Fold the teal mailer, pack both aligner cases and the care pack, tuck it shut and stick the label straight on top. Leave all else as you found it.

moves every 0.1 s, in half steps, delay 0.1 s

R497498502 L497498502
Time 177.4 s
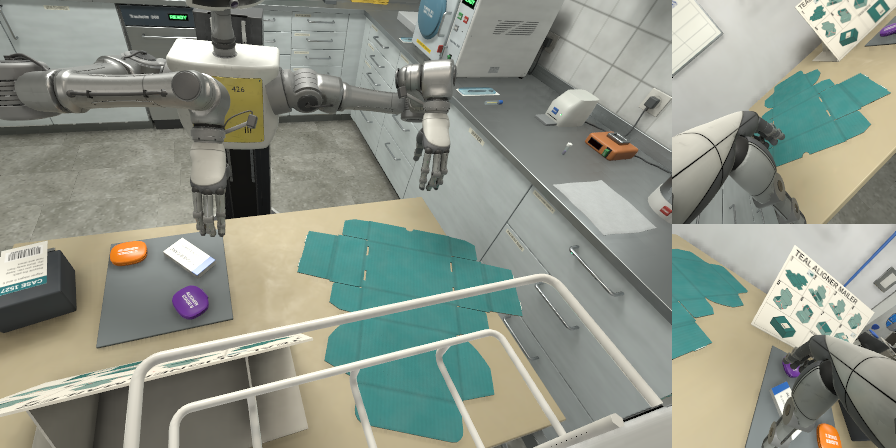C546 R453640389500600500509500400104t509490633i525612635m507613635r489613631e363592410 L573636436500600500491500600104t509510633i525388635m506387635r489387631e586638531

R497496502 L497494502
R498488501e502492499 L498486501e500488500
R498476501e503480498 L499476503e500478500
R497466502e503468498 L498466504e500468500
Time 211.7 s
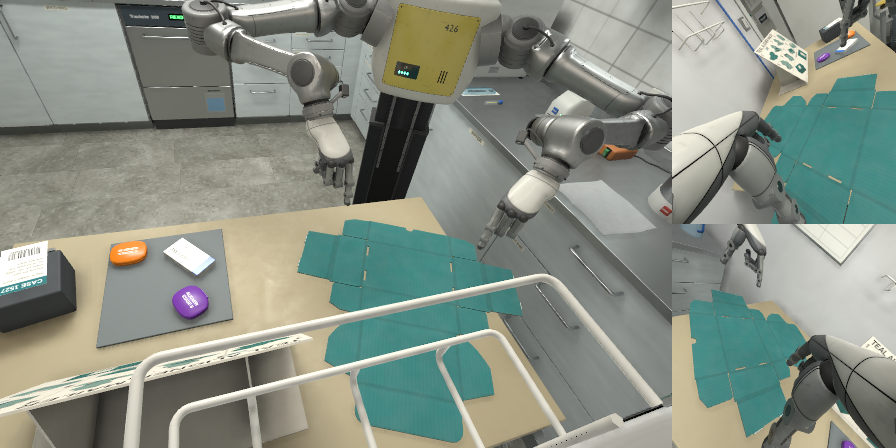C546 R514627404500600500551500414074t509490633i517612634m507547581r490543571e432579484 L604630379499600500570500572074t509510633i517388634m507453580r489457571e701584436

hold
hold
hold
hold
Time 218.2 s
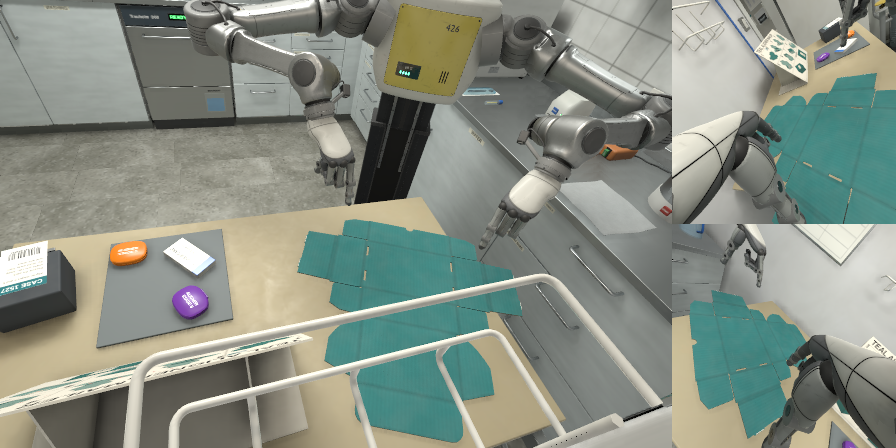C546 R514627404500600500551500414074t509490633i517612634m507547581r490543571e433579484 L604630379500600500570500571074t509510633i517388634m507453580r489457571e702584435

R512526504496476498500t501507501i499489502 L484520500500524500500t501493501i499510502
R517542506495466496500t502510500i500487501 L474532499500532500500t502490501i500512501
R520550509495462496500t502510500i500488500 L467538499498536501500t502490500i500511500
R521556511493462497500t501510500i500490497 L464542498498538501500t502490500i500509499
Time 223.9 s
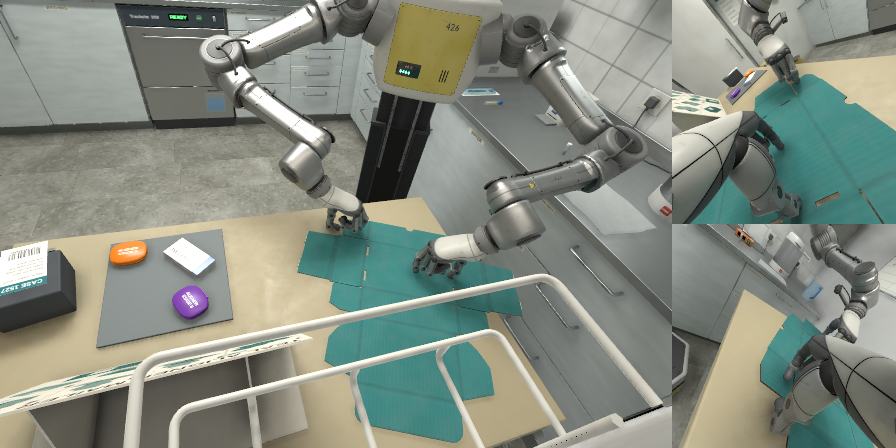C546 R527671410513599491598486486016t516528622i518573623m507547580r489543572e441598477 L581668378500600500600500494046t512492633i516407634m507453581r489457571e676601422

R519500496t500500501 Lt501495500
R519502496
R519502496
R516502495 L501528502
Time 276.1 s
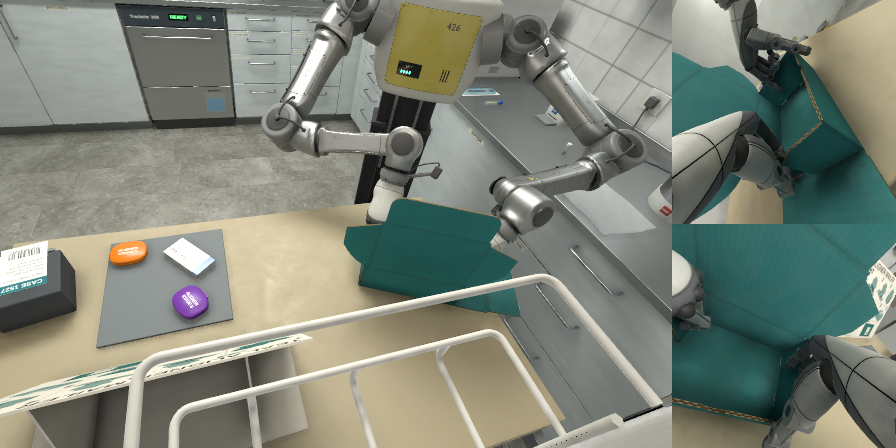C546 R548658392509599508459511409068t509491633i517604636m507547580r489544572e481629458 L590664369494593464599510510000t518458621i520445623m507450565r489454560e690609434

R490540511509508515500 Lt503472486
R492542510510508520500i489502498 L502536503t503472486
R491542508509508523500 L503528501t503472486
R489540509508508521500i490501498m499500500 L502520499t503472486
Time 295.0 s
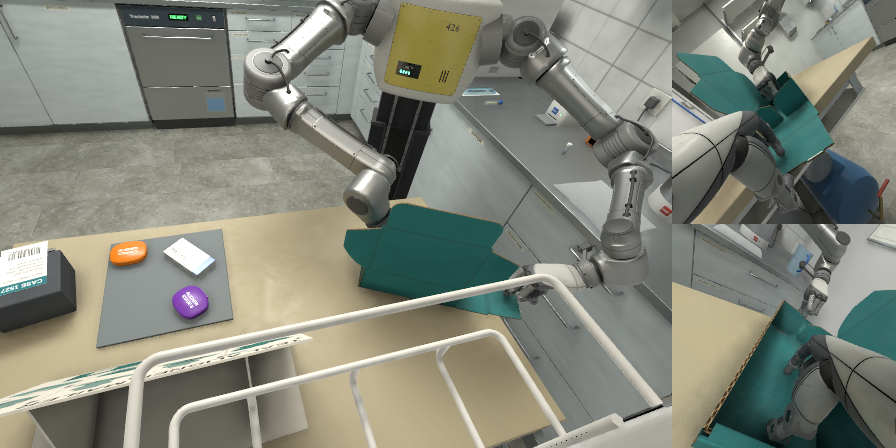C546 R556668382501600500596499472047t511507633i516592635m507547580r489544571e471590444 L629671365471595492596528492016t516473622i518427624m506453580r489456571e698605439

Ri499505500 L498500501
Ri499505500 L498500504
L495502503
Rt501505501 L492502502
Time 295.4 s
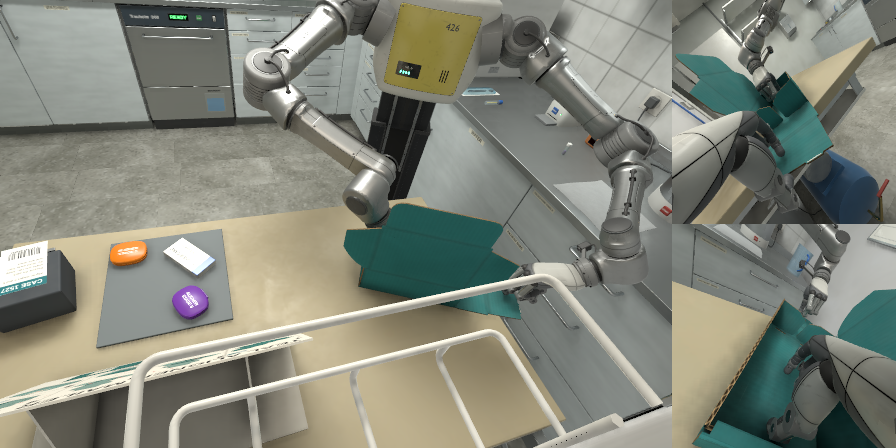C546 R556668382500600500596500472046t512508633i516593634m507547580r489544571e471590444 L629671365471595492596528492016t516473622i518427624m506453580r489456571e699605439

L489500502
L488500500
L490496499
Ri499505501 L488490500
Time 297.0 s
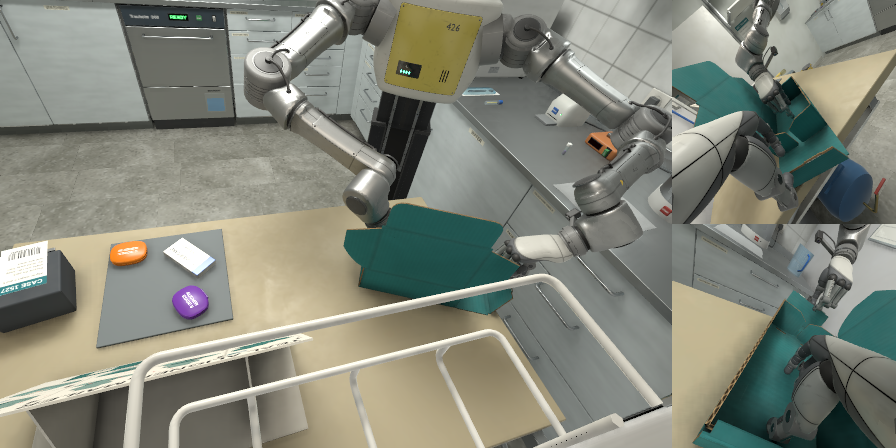C546 R556668382500600500596500472046t512508633i516593634m507547580r489544571e471590444 L613655368485598490599514493012t517468621i518427624m506453580r489456571e699592435

L452502506t501497500e482504485
L467508503t500499500e485510490
L472510503t500501500e486510492
L470510504t500501500e485508490
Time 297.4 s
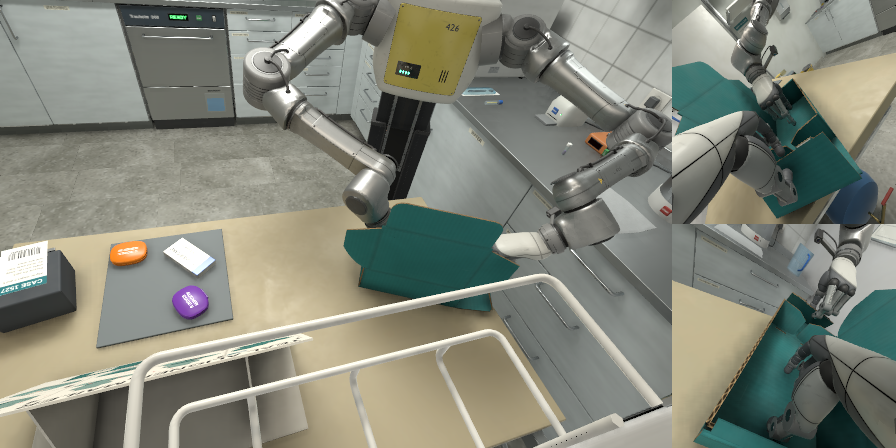C546 R556668382500600500596500472046t512509633i516594634m507547580r489544571e471590443 L604656370485598491599515493010t517466621i518427624m506453580r489456571e695593431

Ri498507500 L476506503t500502500e489504493
hold
Lt500502501
hold
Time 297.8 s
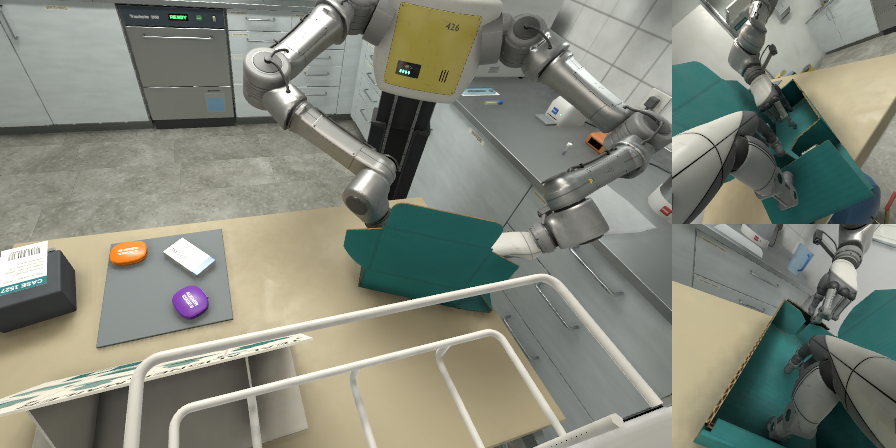C546 R556668382500600500596500472046t512509633i516594634m507547580r489544571e472590443 L600657370485598490599515493014t516470622i518427624m506453580r489456571e693594430

Lt500501501
Rt501506500
hold
Rt501505500 L501502497
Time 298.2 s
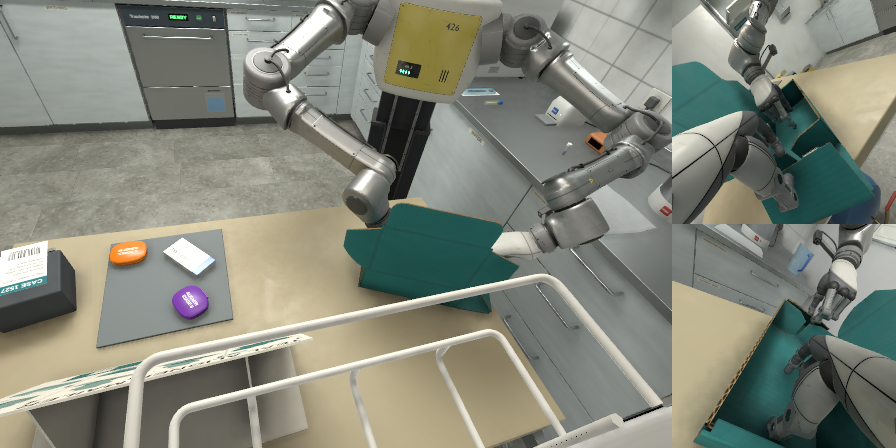C546 R556668382500600500596500472046t512509633i516594634m507547580r489544571e472590443 L600657370485598490599515493016t516472623i518427624m506453580r489456571e693594430

L517504494t500500499
Ri498506500 L540506490t501499499i500501500
L558508488501498502500t501497499
L567512490t500493499i500505498m500500499r500500499
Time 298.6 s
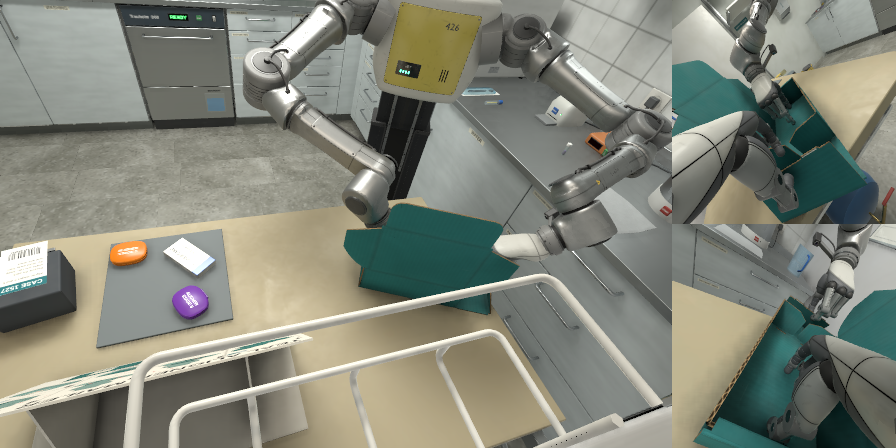C546 R556668382500600500596499472046t512509633i516594634m507547580r489544571e471590444 L606657369484598490599515493016t516472622i518427624m506453580r489456571e695594432

L549508492t500494499m500500497r500500498
Rt501505501 Lt500495499i500505498r500500497
L502502496t500502501i500499501m500500502r500500501
hold
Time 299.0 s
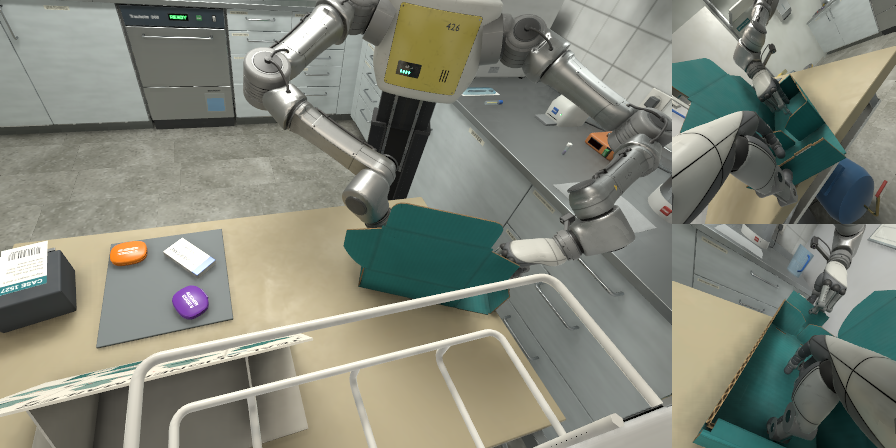C546 R556668382500600500596499472046t512508633i516593634m507547580r489544571e471590444 L614658368484598490599516494008t517466621i518432622m507453577r489456569e699594435

L499502498500498500500i500501502
Li500504500
Li500505500
Ri499507500 Li500505500
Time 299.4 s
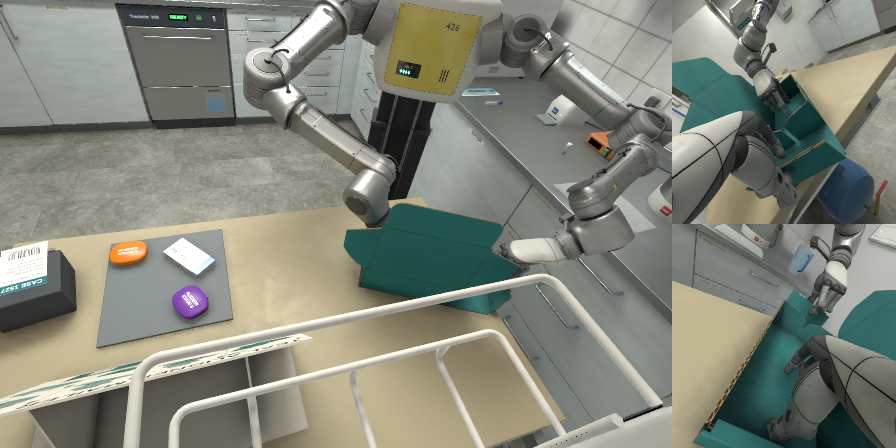C546 R556668382500600500596500472046t512508633i516593634m507547580r489544571e471590444 L614658368484598490599516495010t516469622i518432624m507453580r489456571e699594435

Li500505500
Li501505500
Li501505500
Li501505500
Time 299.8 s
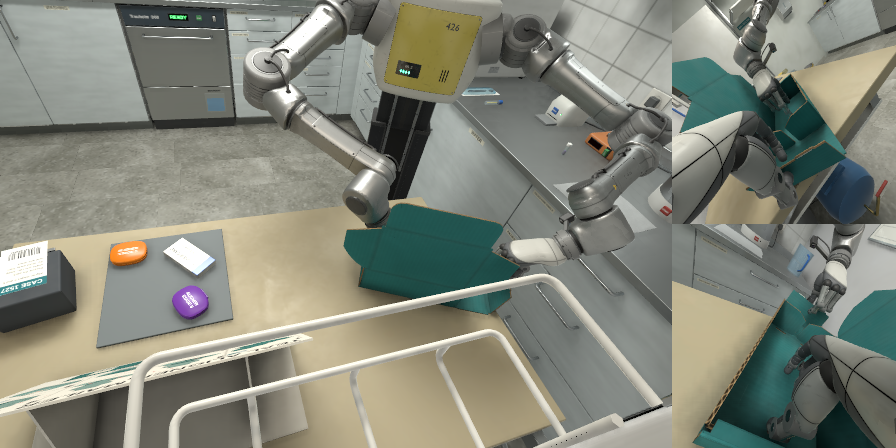C546 R556668382500600500596500472046t512508633i516593634m507547580r489544571e471590444 L614658368484598490599516495008t516469622i519437624m507453580r489456571e699594435

Rt501506501 Li500505500
Li500505500
Lt500495499i500504498m500500499
Lt501485495i502512492m500500497r500500497
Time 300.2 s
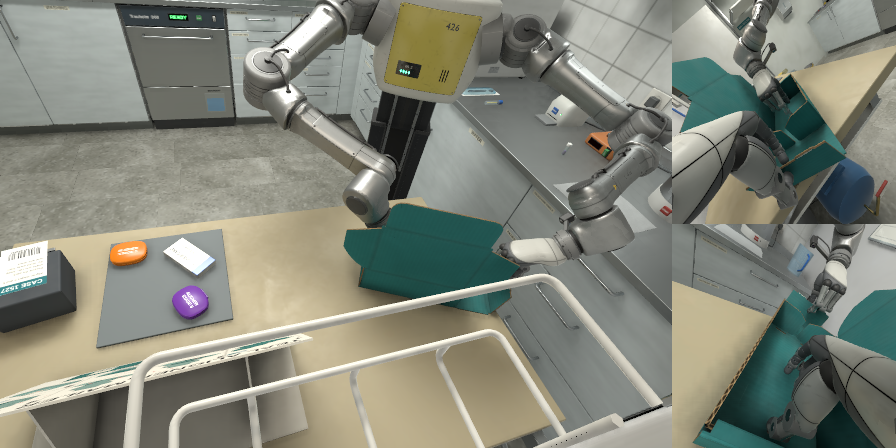C546 R556668382500600500596500472046t512508633i516593634m507547580r489544571e471590444 L614658368484598490599516495005t516469622i519443624m507453580r489456571e699594435

Lt502476491i504518486m500500496
Lt502476490i504519486m500500496r500500497
Lt502477491i504519487m500500497r500500497
Lt502477491m500500497r500500497
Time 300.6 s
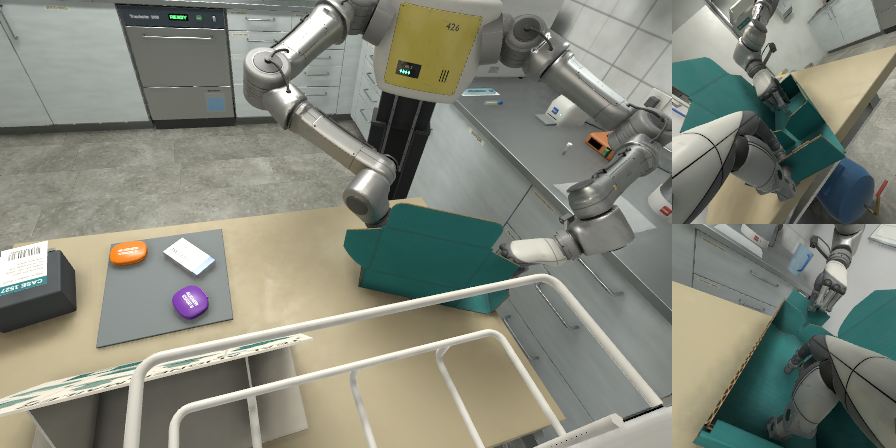C546 R556668382500600500596500472046t512508633i516593634m507547580r489544571e472590443 L614658368484598490599516495000t518462620i521448620m507453576r489456568e699594435

Rt501505501 Lt502477490i504520486m500500497r500500497
Lt502477489i504521485m500500497r500499497
Lt502477489m500500497r500499497
Lt502476489m500500497r500499497
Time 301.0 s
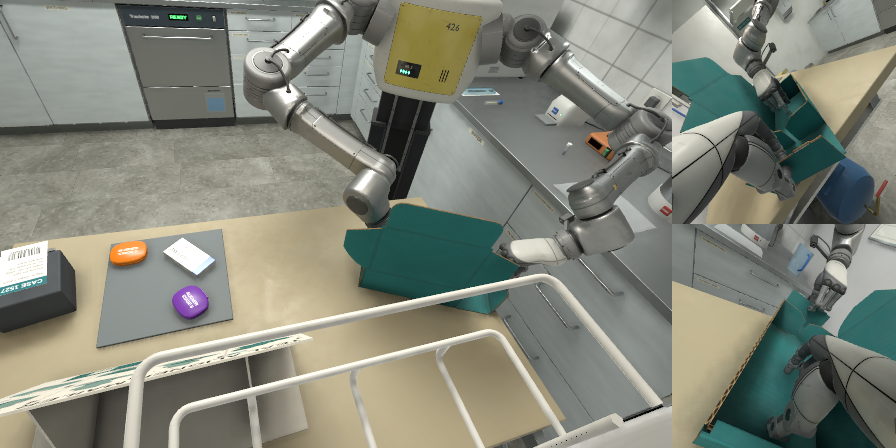C546 R556668382500600500596500472046t512508634i516593635m507547580r489544571e472590443 L614658368484598490599516495000t518461621i521448621m507453572r489456564e699594435

Rt501504500i498508499 Lt502476489m500500497r500499497
Lt502476489m500499498
Lt502476489m500499498r500499499
L499504498t502476489m500499499r500499499
Rt500503500i498507500 Lt502476489m500499499
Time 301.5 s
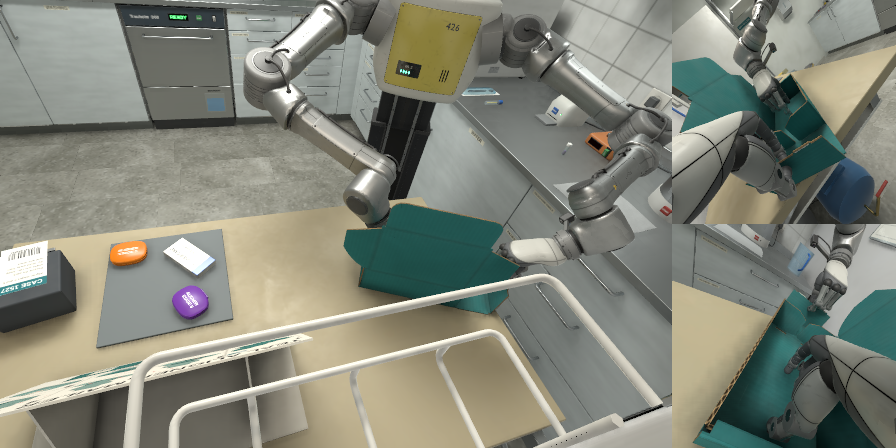C546 R556668382500600500596500472046t512508633i516594634m507547580r489544571e472590443 L614658368484598490599516495000t518461622i521448622m507452569r489454561e699594435

Lt502476489
Lt502476489
Rt500504501 Lt502476488
L499496498t503476488
Ri498507501 L496482498t503476488
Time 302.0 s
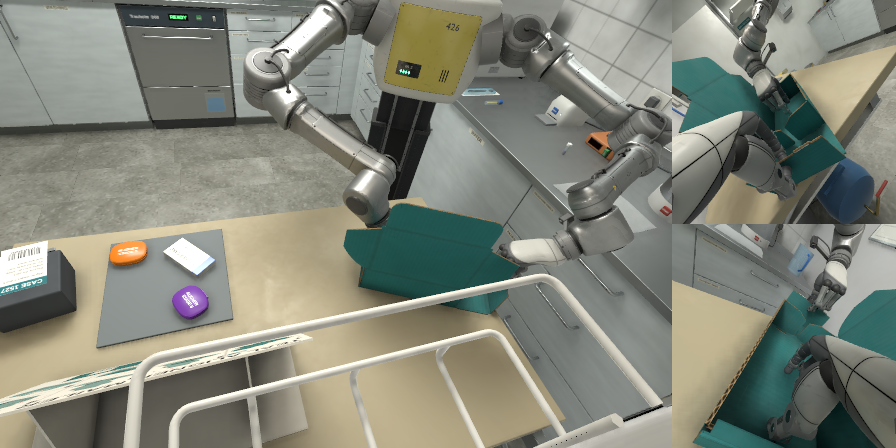C546 R556668382500600500596500472046t512508633i516594634m507547580r489544571e472590443 L614659368484598490599516495000t518461622i521448622m507451568r489454560e699594435

Rt501505501 L490464499t503476488e499478491
R497538502 L482450501t502476488e498472489
L472444503t503476488i505521483e495472487
L458444504t503476488e491472485
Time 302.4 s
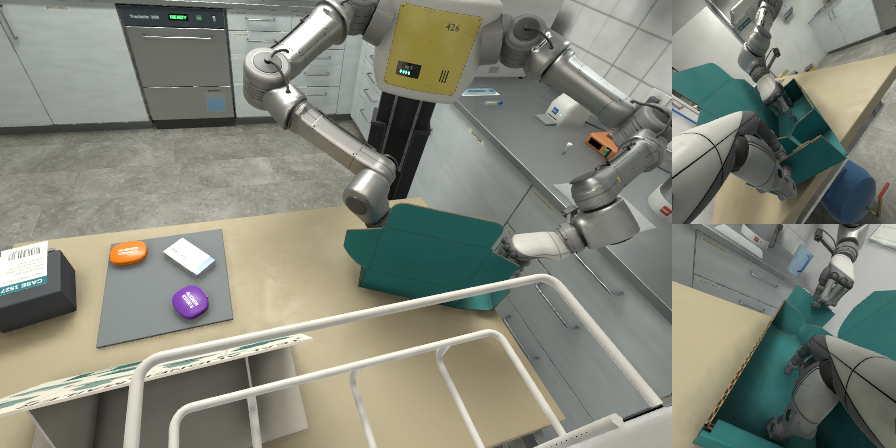C546 R556668382501600500596499472046t512508633i516593635m507547580r489544571e471590444 L612652369484598490599516495000t518461622i521448622m507451568r489454560e699591434

Ri499509499 L461458505t501485494i502514491
L484484500t500497499i500503499
L509508495t500501500i500499500
L519514493
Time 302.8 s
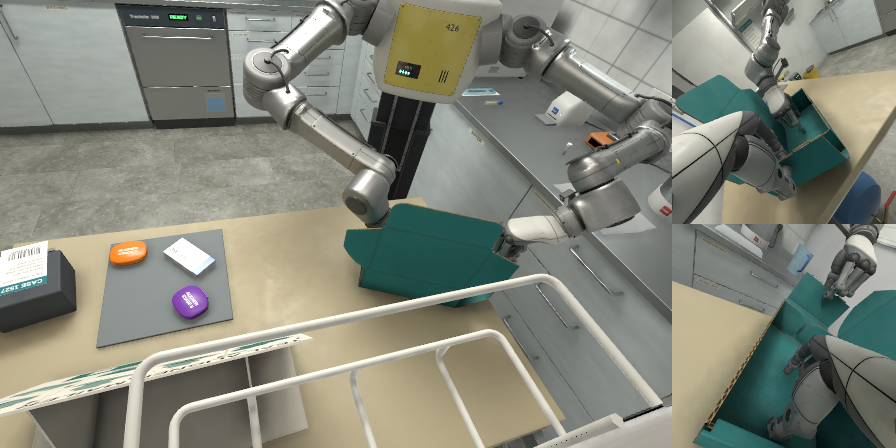C546 R556668382500600500596500472046t512508633i516594635m507547580r489544571e471590443 L606644370484598490599515495000t518462622i521448622m507451568r489454560e698586432

L517500494t500501500i500499500
L511474496
L517462497504494500500t500504499i500496500
L535474500511476503500t499508500i499489501m500500502r500502504
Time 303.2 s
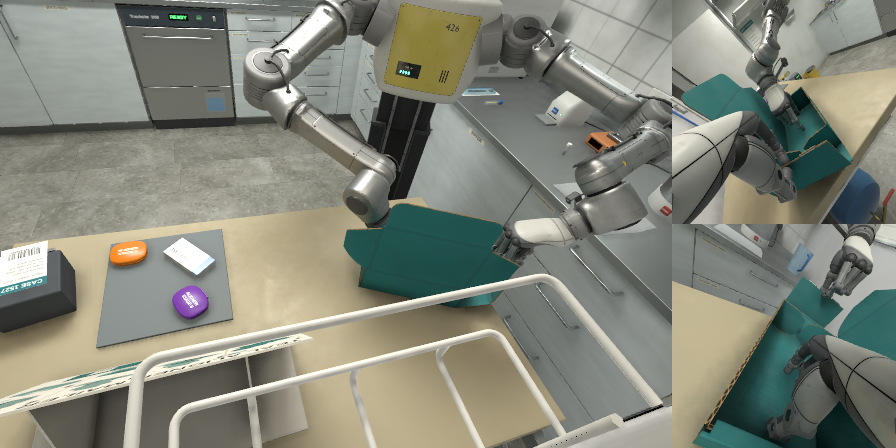C546 R556668382500600500596500472046t512508633i516593634m507547580r489544571e471590443 L609643369484598490599516495000t517464622i520446623m507451568r489454560e699586433

Rt501504500i498508499 L555496502516460507500t498511500i498484501m500501508r500503507
L560510503520454509500t498511501i497484501m500500508r500503507
L559516502521452508500t498511501i498486500m500500507r500501506
Ri498508500 L555522502521452508500t498511504i498488500m500501505r500500505e535480539
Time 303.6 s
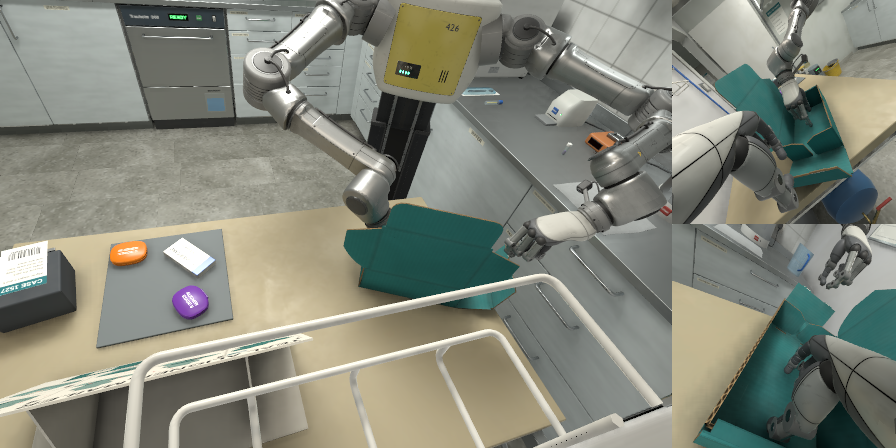C546 R556668382500600500596500472046t512508633i516594634m507547580r489544571e472590443 L619640370482598496596519520016t516474622i518431624m507452574r489457566e707582440

Rt501505501 L550526502519452508500t498512507i499489502m500501504e532480537
L548532502519454508500t497514509i499489505e528482535
L539538502519454508500t497511508i500492507
Rt501505501 L528544504519452508500t498510504i500493509
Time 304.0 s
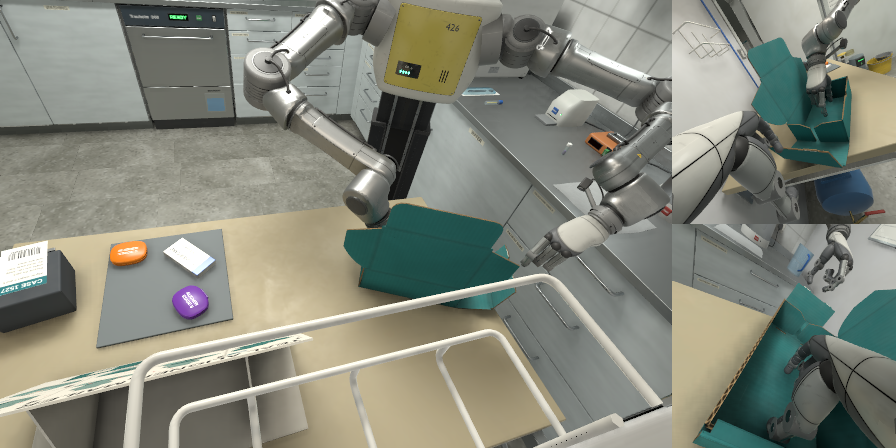C546 R556668382500600500596500472046t512508633i516594634m507547580r489544571e472590443 L630645371476597503582519554038t513489629i516416626m507453580r489457571e714578448

Ri498508500 L512550509519452508500t498508501i500492506
Rt501506501 L496552512519454508500t499509500i500488504
L482552513519454508500t498511500i500487501
L476548514519452508500t498509499i500490501
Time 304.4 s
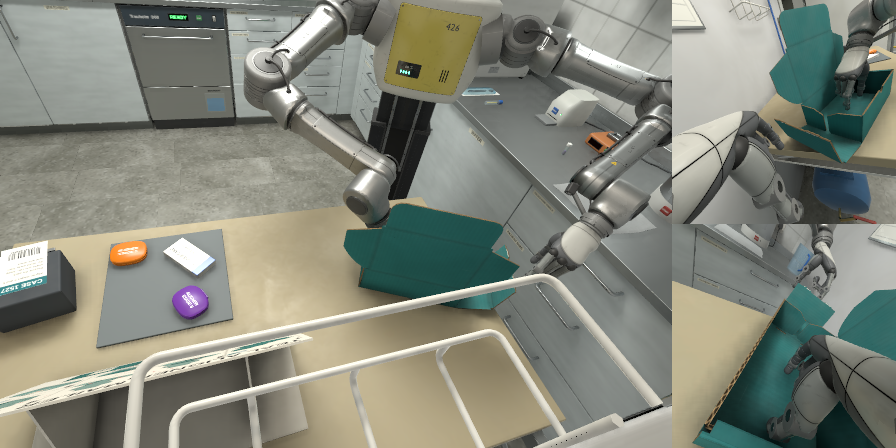C546 R556668382500600500596500472046t512508633i516593634m507547580r489544571e472590443 L633654373469595507558513581056t510501634i516404635m507453580r489457571e717580453

L472546515519452508500i500490499
L466542513519452508500i500493499
L461536509516458507500
L461528509509472504500
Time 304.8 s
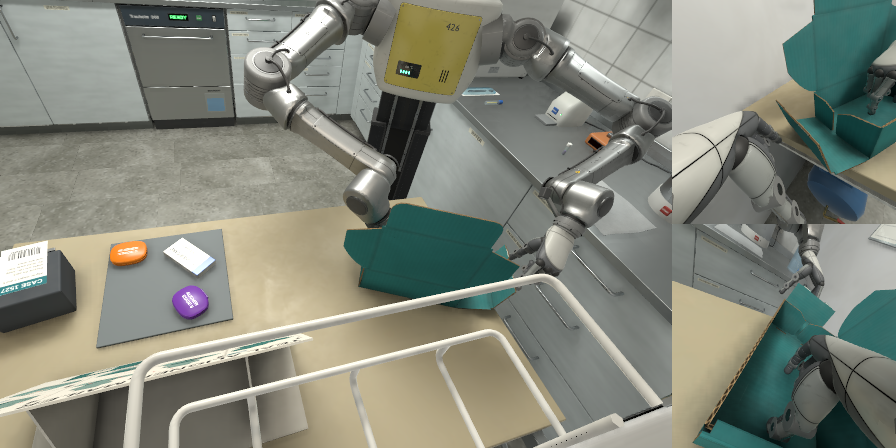C546 R556668382500600500596500472046t512508633i516593634m507547580r489544571e472590443 L627663377461592509527502596073t509510633i516389635m507453580r489457571e716598457

Rt501505500 L465520507
L473514505500496500500
L479510501
Rt501505501
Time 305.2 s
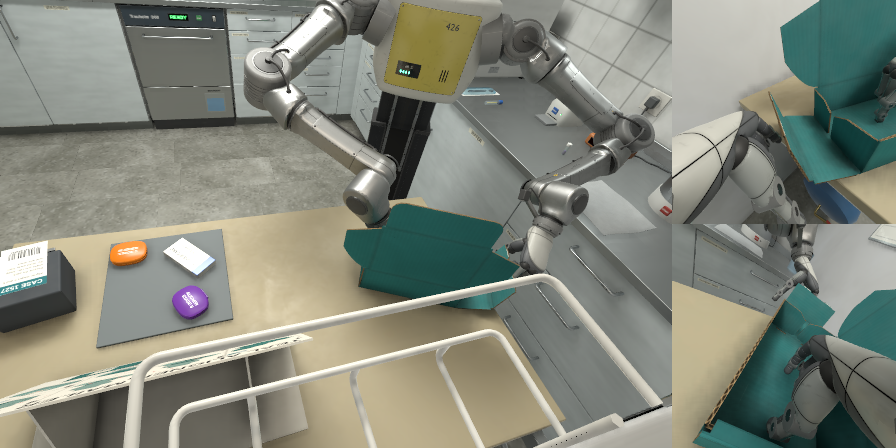C546 R556668382500600500596500472046t512508633i516593634m507547580r489544571e472590443 L620667379458591507514499599073t509510633i516389635m507453580r489457571e712609458

L495502499
Ri498509500
hold
L493500500
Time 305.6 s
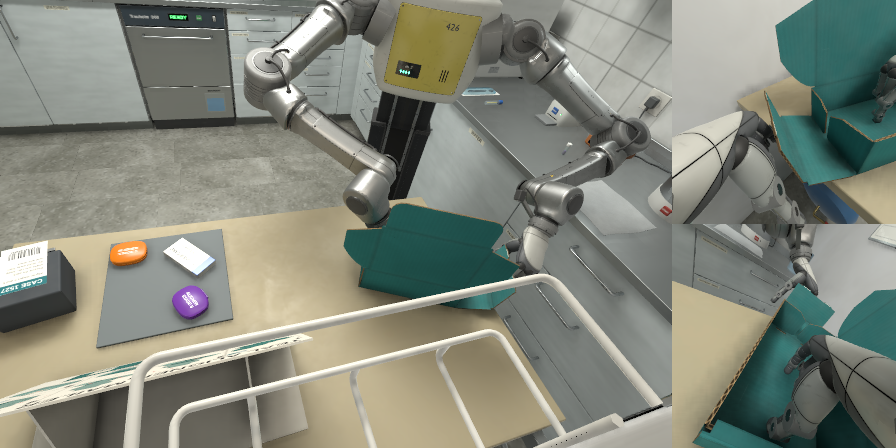C546 R556668382500600500596500472046t512508633i516593634m507547580r489544571e472590443 L619668379458591507514499599073t509510633i516389635m507453580r489457571e711611457

L476496503
L463490504501500497500
L465480504500500493500
L470472504497500488500
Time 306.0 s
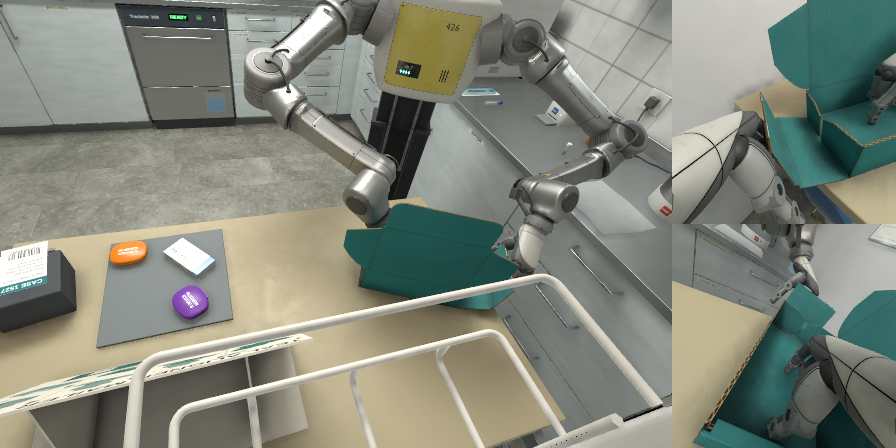C546 R556668382500600500596500472046t512508633i516593635m507547580r489544571e472590443 L615667380459591507513499599073t509510633i515389635m507453580r489457571e709613456

L472470503497500483500
L470470504498502480500i502498499
L465470504497502479500
Rt501504500 L463472504496502477500
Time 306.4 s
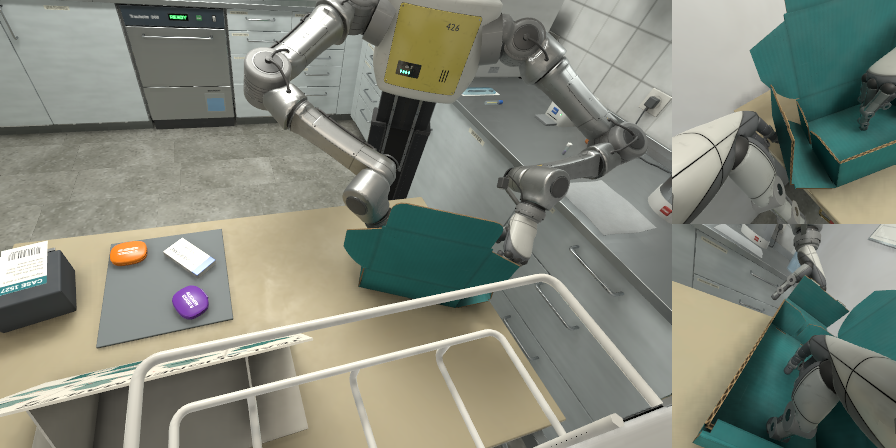C546 R556668382500600500596500472046t512508633i516593635m507547580r489544571e472590443 L610661381469595505513499599073t509510633i515389634m507453580r489457571e705612450

L464476506493500476500i502497499
L466478506489500474500i501495498
L472474508480500470500
L475472508476500472500i501494498
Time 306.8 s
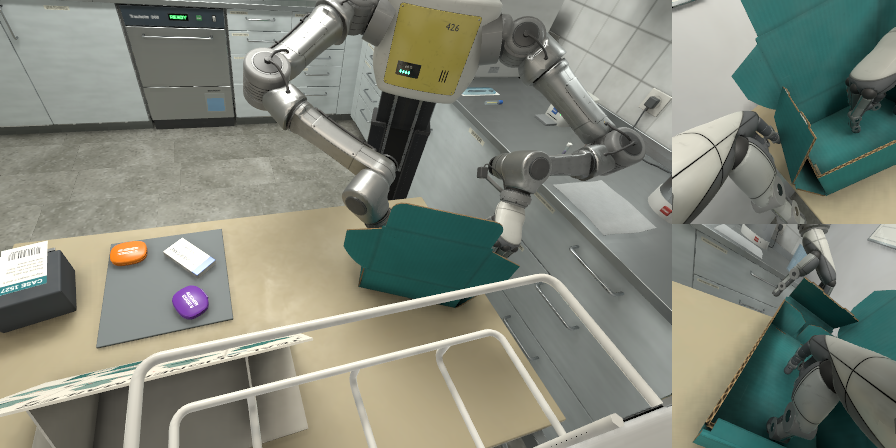C546 R556668382501600500596499472046t512508633i516593635m507547580r489544571e471590444 L604655382485599499513503599072t509510633i517391635m507453580r489457571e697612442

L472476508480500482500i501494498e462504472
Rt501505501i499509499 L468486505488500491500i501494498
L470498504495500491500
L469504502501500490500
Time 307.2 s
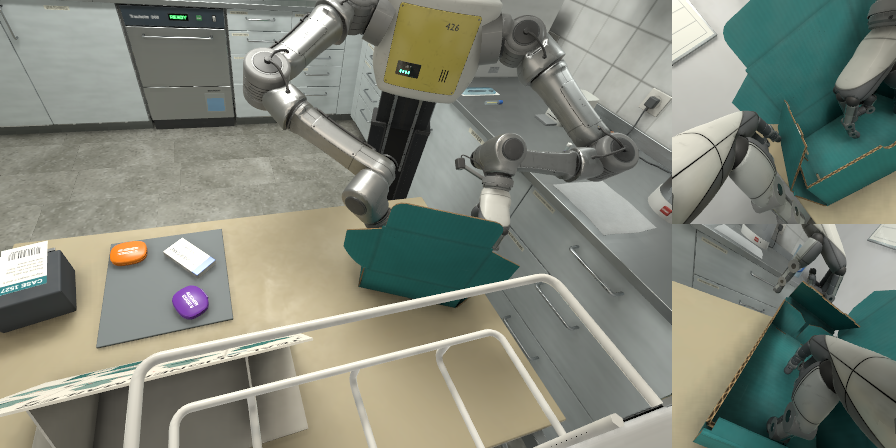C546 R556668382501600500596499472046t512508633i516594635m507547580r489544571e471590444 L599650383498599485513515598074t509510633i517387634m507453580r489457571e689613436

L466506502502500492500
L464508503503500493500
L467510503506500494500i501499499
L465516504508498493500
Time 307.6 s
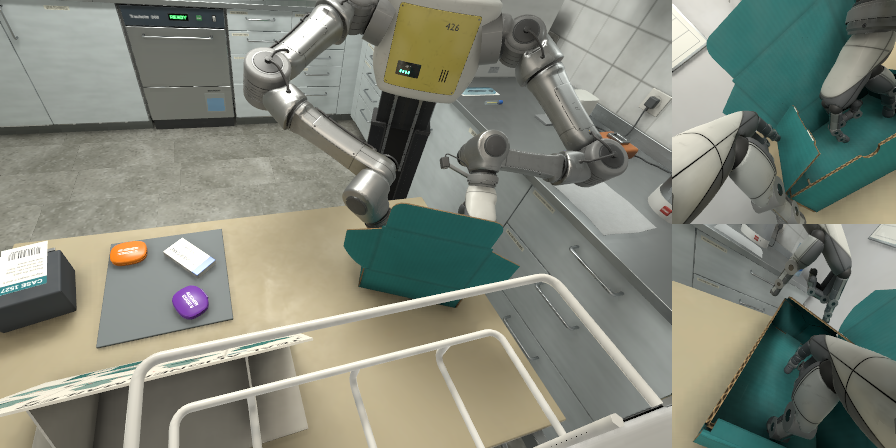C546 R556668382500600500596500472046t512509633i516594634m507547580r489544571e472590443 L592651384504599485513514598075t509510633i516385633m507453580r489457571e680616431

L464524506507492489500i501501500
L466528506510490485500i501500500e436508475
L475526501519496481500
Ri498508500 L485522498528500481500i501499499
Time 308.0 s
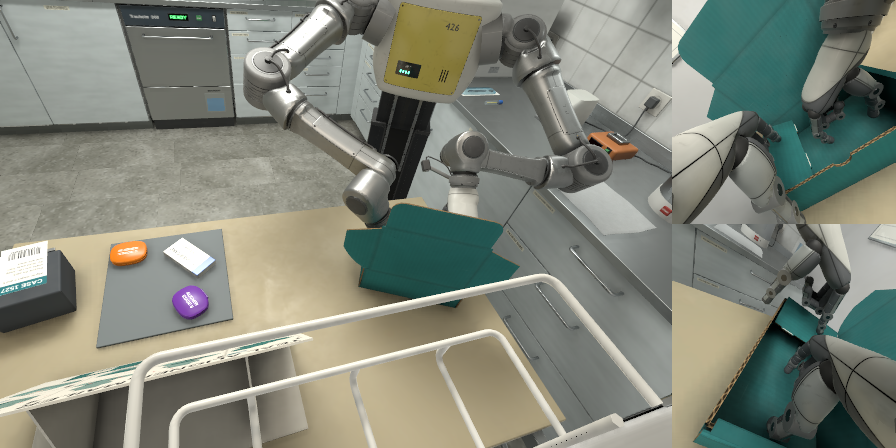C546 R556668382500600500596500472046t512509633i516594634m507547580r489544571e472590443 L585654386512599490510509599073t509510633i517388634m507453580r489457571e669618427

L494520494526498482500
Ri498507500 L503516493520492490500
L513502495512482509500
L523494496508472528500i499497498
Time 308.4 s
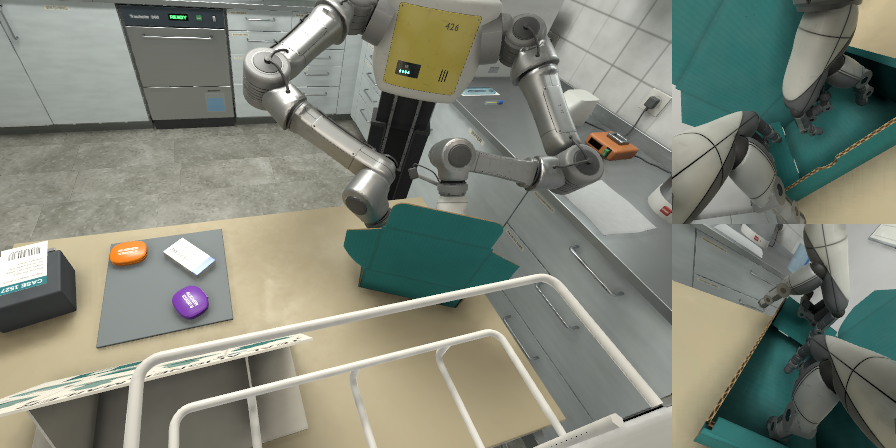C546 R556668382500600500596500472045t512509633i516594634m507547580r489544571e472590443 L583658386523597507507491599072t509510633i518389635m507453580r489457571e661616423

L529492494503468540500
L531496493500472539500i497495497e555526537
Ri498506500 L525506494500484523500i496493497
L516512495i496492496
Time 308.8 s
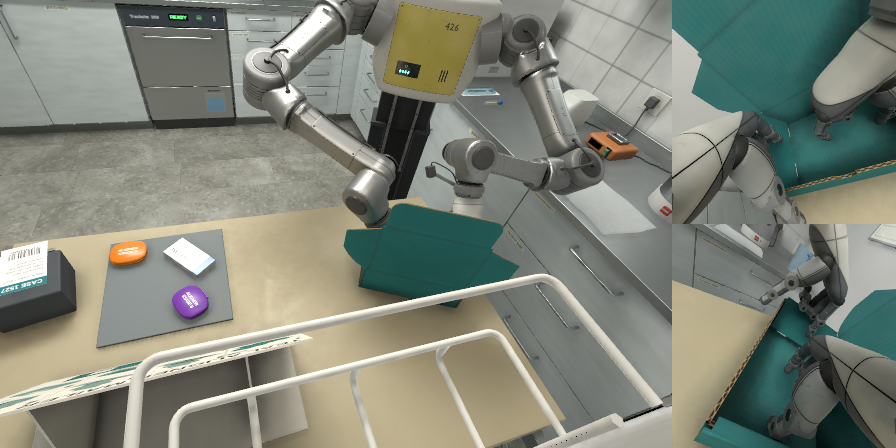C546 R556668382500600500596500472045t512509633i516595634m507547580r489544571e472590443 L586657386498599512491488599072t509510633i520391636m507453580r489457571e669621429

Li495491496
Ri498505499 Li495491495
Rt500503500 Li494490495
Li493489494
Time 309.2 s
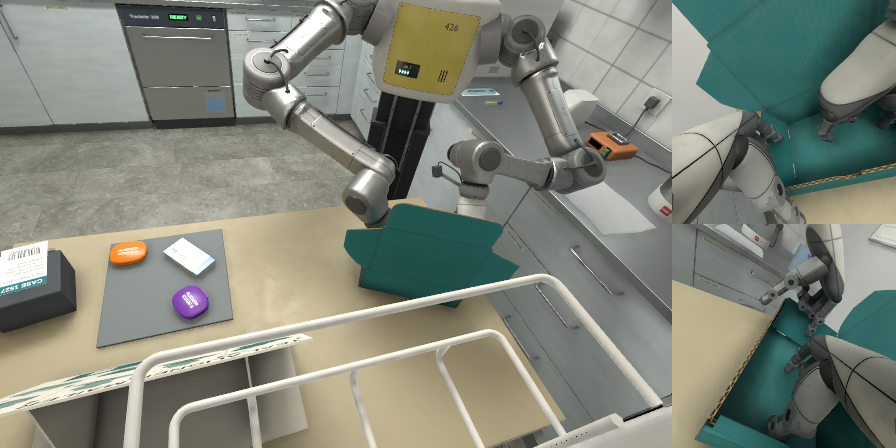C546 R556668382500600500596500473045t512510633i516595635m507547580r489544571e472590443 L587657386494599511490488599072t509510633i521390635m507453580r489457571e672622431

Rt500503501i498504500 Li492489494
Li491488493m500500501
L510510494i491488493
Ri498503501 L512516493i490488493
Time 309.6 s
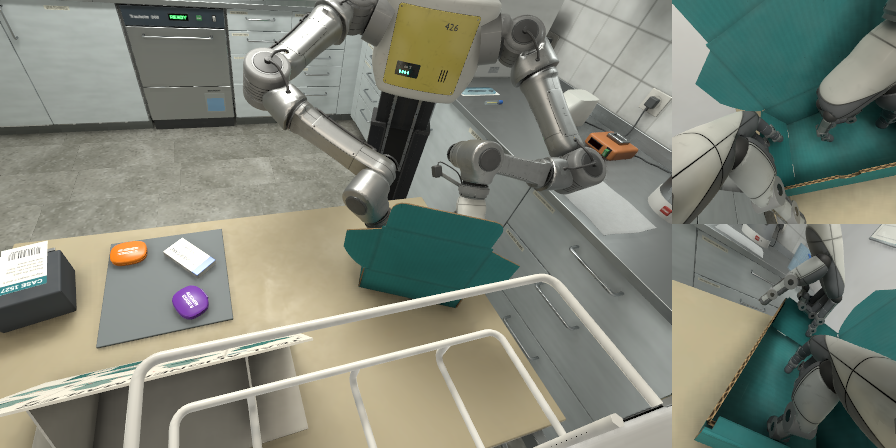C546 R556668382500600500596500473045t512509633i516595634m507547580r489544571e472590443 L587657386494599511491488599073t509510633i520389635m507453580r489457571e672622431

Ri498503500 L512522493i489488492
L512526493i489488492
Rt500502500 L512526493
Ri499502500 L513530495m500499500r500500501
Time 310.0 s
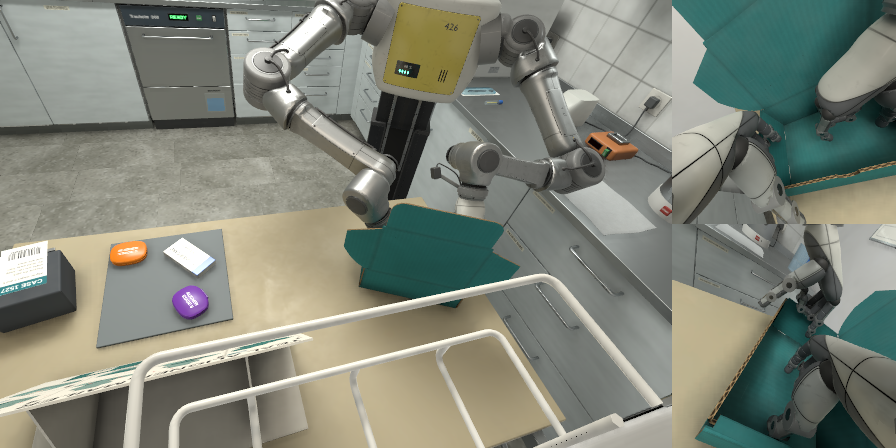C546 R556668382500600500596500473045t512510633i516595634m507547580r489544571e472590443 L587658386495599510491489599073t509510633i516388634m507454580r489457570e672623431

Rt500501500 L513532495503494498500i493488493
Ri499501501 L513534495503494489500r500500502
L513534495501494483500i497490494m500498502r500499503
Ri499500501 L516534495502494480500i498491495
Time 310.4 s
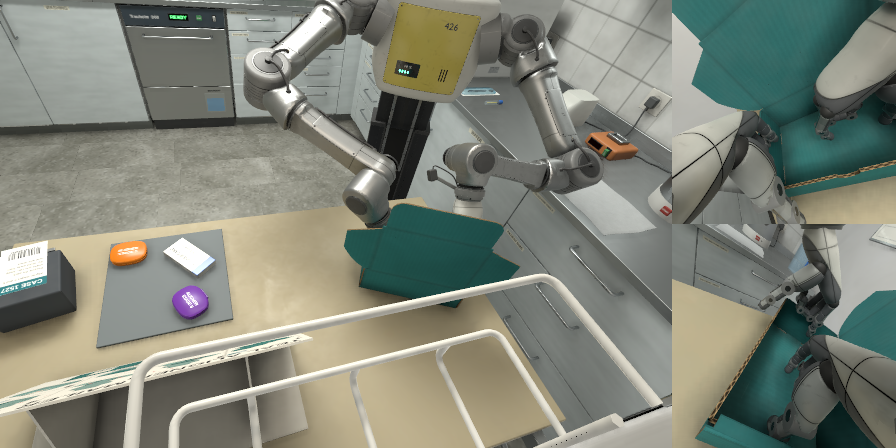C546 R556668382500600499596500473045t512510633i516595634m507547580r489544571e472590443 L587660386500600509490491599074t509510633i512385633m506454579r489457570e670623430

L516534495501494478500i497491495m500498503
L516534492501494478500i496491495
L516534492501494478500i495491495
Ri500499500 L516534492503494477500r499500502e476496491
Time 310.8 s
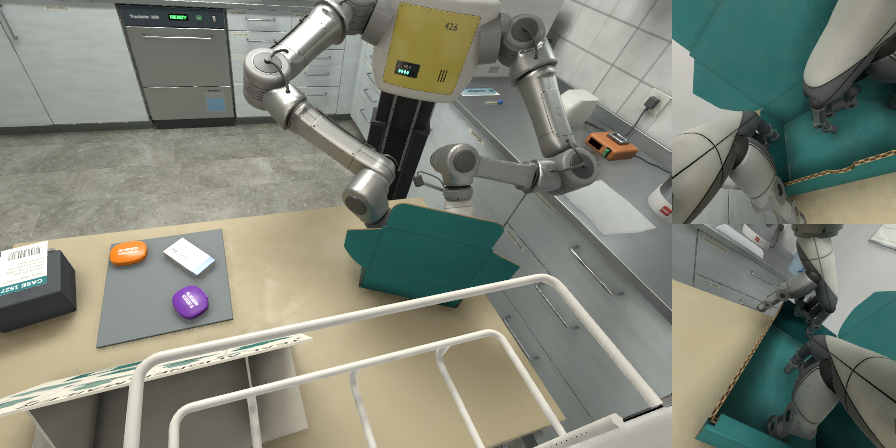C546 R556668382500600499596499473045t512510633i516595635m507547580r489544571e472591443 L588661386517598504489497599075t509510633i518385633m506453580r490456571e664622427

Rt500502501 L518532491505494481500i492491494m501499501
L516530492505492490500i492492494
Li490492494r499501501
Ri500499500 Li489492494
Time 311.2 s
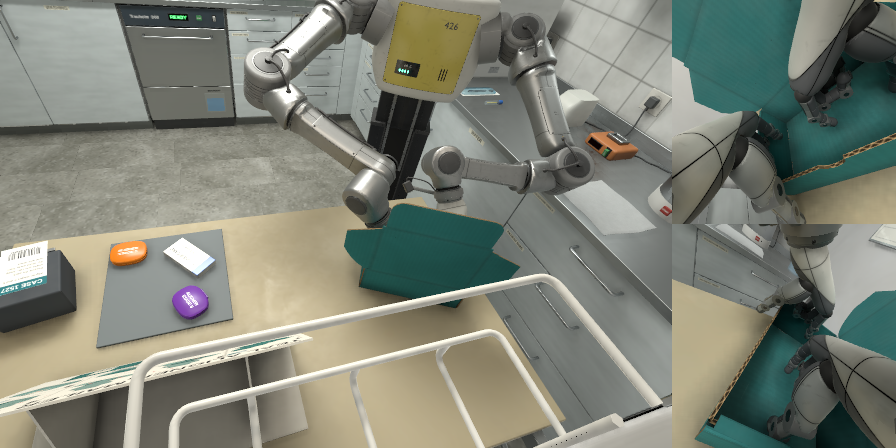C546 R556668382500600499596500473045t512510633i516595634m507547580r489544571e472590443 L589662386530596502489502599075t509510633i522385634m507452581r490456572e659620425

L516528492507492500500i488492494m501500500
Ri500498501 L516530492i487492494
Ri500498501 L516534492i486493494
L516536492
L516540492i485493494m500501500r498501500
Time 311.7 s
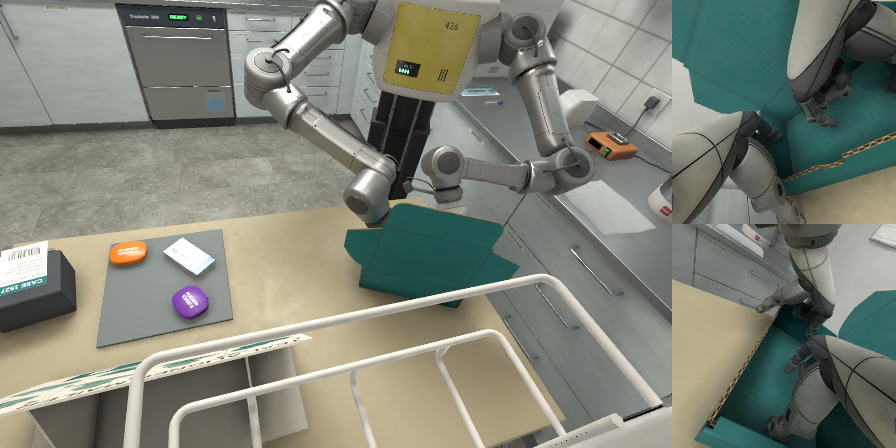C546 R556668382500600499596500473045t512509633i516595634m507547580r489544571e472590443 L589662386530595501490502599075t509510633i522386634m507452581r490456572e659620425

L516542492i484493494
Ri501497500 L516544492
Li483492493m500500499
Li482492493r498501501
